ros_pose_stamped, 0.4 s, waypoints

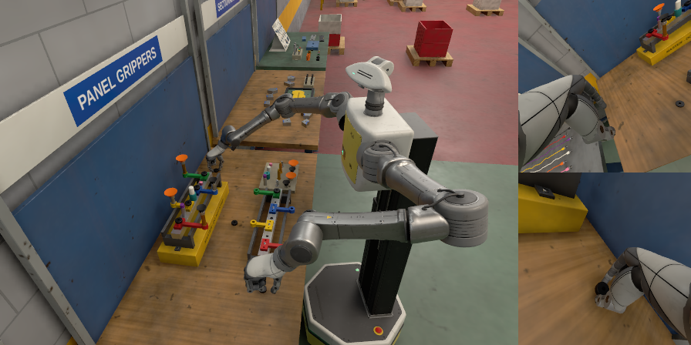R 729 -486 16, 0 0 -100, 96 27 0, 12, tips 15 30 134, 16 69 135, 7 47 73, -11 44 64. L 502 551 333, 0 0 -100, -98 20 0, 26, tips 14 -21 134, 16 -80 136, 7 -47 80, -11 -44 71. Base. Camera 499 1125 1134, -1 -81 -58, -100 5 -5
right_pose: {position: {x: 0.7286, y: -0.4858, z: 0.0160}, orientation: {x: 0.606, y: 0.796, z: -0.001, w: 0.001}}
right_gripper: {position: 0.0125}
right_thumb: {thumb_x: 0.0151, thumb_y: 0.0296, thumb_z: 0.1339}
right_index: {index_x: 0.0163, index_y: 0.0694, index_z: 0.1349}
right_middle: {middle_x: 0.0070, middle_y: 0.0472, middle_z: 0.0731}
right_ring: {ring_x: -0.0108, ring_y: 0.0441, ring_z: 0.0644}
left_pose: {position: {x: 0.5025, y: 0.5510, z: 0.3326}, orientation: {x: -0.632, y: 0.775, z: 0.001, w: 0.000}}
left_gripper: {position: 0.0262}
left_thumb: {thumb_x: 0.0138, thumb_y: -0.0212, thumb_z: 0.1339}
left_index: {index_x: 0.0164, index_y: -0.0804, index_z: 0.1356}
left_middle: {middle_x: 0.0068, middle_y: -0.0468, middle_z: 0.0797}
left_ring: {ring_x: -0.0109, ring_y: -0.0437, ring_z: 0.0714}
base: {forward: 0.0000, left: 0.0000, turn_left: 0.000}

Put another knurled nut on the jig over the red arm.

right_pose: {position: {x: 0.7221, y: -0.4688, z: 0.0632}, orientation: {x: 0.552, y: 0.834, z: 0.001, w: 0.002}}
right_gripper: {position: 0.0000}
right_thumb: {thumb_x: 0.0161, thumb_y: 0.0465, thumb_z: 0.1288}
right_index: {index_x: 0.0186, index_y: 0.0543, index_z: 0.1300}
right_middle: {middle_x: 0.0070, middle_y: 0.0477, middle_z: 0.0682}
right_ring: {ring_x: -0.0108, ring_y: 0.0456, ring_z: 0.0605}
left_pose: {position: {x: 0.5024, y: 0.5511, z: 0.3326}, orientation: {x: -0.632, y: 0.775, z: 0.001, w: 0.000}}
left_gripper: {position: 0.0263}
left_thumb: {thumb_x: 0.0136, thumb_y: -0.0208, thumb_z: 0.1344}
left_index: {index_x: 0.0158, index_y: -0.0801, index_z: 0.1356}
left_middle: {middle_x: 0.0068, middle_y: -0.0466, middle_z: 0.0798}
left_ring: {ring_x: -0.0109, ring_y: -0.0439, ring_z: 0.0710}
base: {forward: 0.0002, left: 0.0000, turn_left: 0.000}
